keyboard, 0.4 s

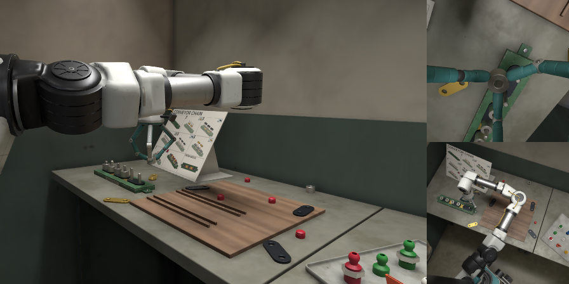R -203 214 977, 0 100 0, -80 0 -60, 24, tips 0 -18 166, 16 9 167, -16 9 167. Base. Camera 285, 0 13 99, 100 -2 0

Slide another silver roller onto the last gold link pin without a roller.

> a47 f11 w10 q4 x15
